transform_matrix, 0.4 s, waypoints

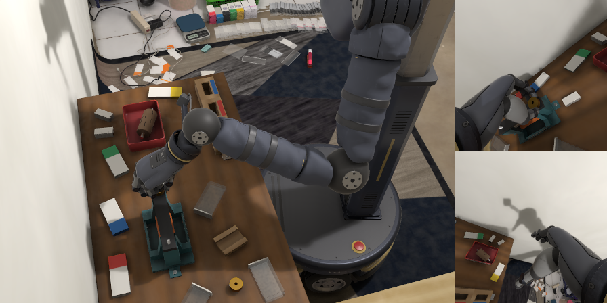R 542 6 403, 0 0 -100, 100 0 0, 96, tips 15 -12 123, 21 106 124, 4 106 125, -13 107 122, -28 104 102. L 512 365 108, 0 0 -100, -98 -21 0, 20, tips 15 -29 124, 24 -64 125, 6 -64 125, -10 -40 59, -21 -39 54. Camera 360 993 1029, 0 -62 -79, -100 1 -1
right matrix: 0.000 1.000 0.000 0.542 1.000 0.000 0.000 0.006 0.000 0.000 -1.000 0.403; gripper: 0.096; thumb: 0.015 -0.012 0.123; index: 0.021 0.106 0.124; middle: 0.004 0.106 0.125; ring: -0.013 0.107 0.122; little: -0.028 0.104 0.102
left matrix: 0.206 -0.979 0.000 0.512 -0.979 -0.206 -0.004 0.365 0.004 0.001 -1.000 0.108; gripper: 0.020; thumb: 0.015 -0.029 0.124; index: 0.024 -0.064 0.125; middle: 0.006 -0.064 0.125; ring: -0.010 -0.040 0.059; little: -0.021 -0.039 0.054

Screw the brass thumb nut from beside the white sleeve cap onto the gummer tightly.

left matrix: -0.147 -0.989 -0.002 0.512 -0.989 0.147 -0.002 0.365 0.002 0.002 -1.000 0.108; gripper: 0.004; thumb: 0.018 -0.060 0.112; index: 0.022 -0.048 0.120; middle: 0.005 -0.049 0.119; ring: -0.010 -0.041 0.057; little: -0.021 -0.040 0.052
